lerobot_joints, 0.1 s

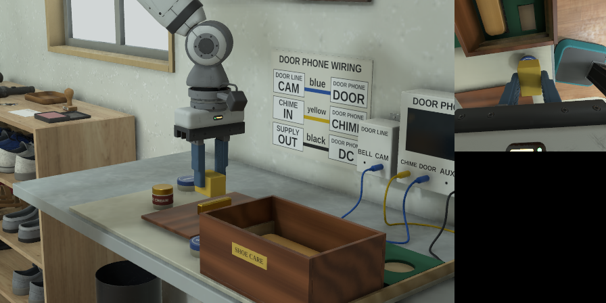R joints 27 27 107 1 46 -132, 514 -225 154, 0 1 -100, -97 -26 0, 31. Torso joints 574. Base. Camera 138 -1320 479, 34 91 -24, 94 -35 0
{"j1.pos": 26.6, "j2.pos": 27.4, "j3.pos": 107.3, "j4.pos": 0.6, "j5.pos": 45.6, "j6.pos": -131.9, "grip.pos": 28, "t1.pos": 573.9, "forward.pos": 0.0, "left.pos": 0.0, "turn_left.pos": 0.0}

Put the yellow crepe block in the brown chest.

{"j1.pos": 30.5, "j2.pos": 31.1, "j3.pos": 100.5, "j4.pos": -0.2, "j5.pos": 48.4, "j6.pos": -137.8, "grip.pos": 1, "t1.pos": 573.9, "forward.pos": 0.0, "left.pos": 0.0, "turn_left.pos": 0.0}
